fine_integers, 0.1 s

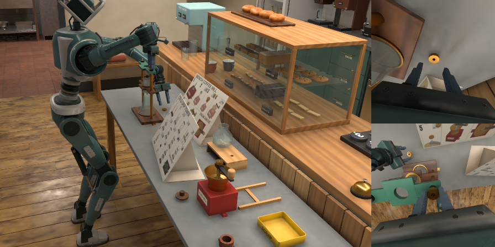R 404 -92 344, 0 0 -100, 7 -100 0, 29. L 532 47 56, 11 -36 -92, 97 25 1, 50. Base. Camera -238 -2161 982, 35 84 -42, 93 -37 3
40442,-9178,34450,31364,1166,9,2899,53159,4705,5587,17212,22186,-3255,5045,0,0,0

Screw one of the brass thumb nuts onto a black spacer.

40438,-9185,34350,30767,-6635,70,1681,53187,4713,5607,17210,22187,-3251,5045,2,-14,0
